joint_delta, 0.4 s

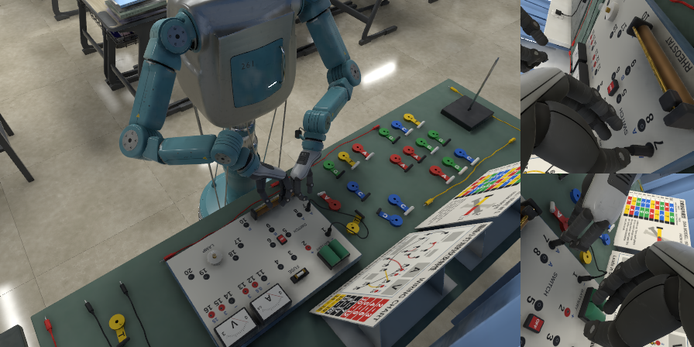R joints 31 42 -27 112 58 -67 -47, 498 -208 188, 44 -11 -89, 26 97 0, 18, tips 15 30 124, 23 63 126, 6 63 125. L joints 44 12 -66 91 26 -52 -13, 479 -69 101, 42 2 -91, -25 96 -9, 19, tips 15 -30 124, 24 -63 125, 7 -64 125. Torso joints 379. Base. Camera 954 -600 1026, -52 38 -77, 59 81 1

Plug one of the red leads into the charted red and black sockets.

R500500500500500500500501t500500501i500500500m500500500 L518512504607496404548501t500500500i500500500m500500500 B500500500
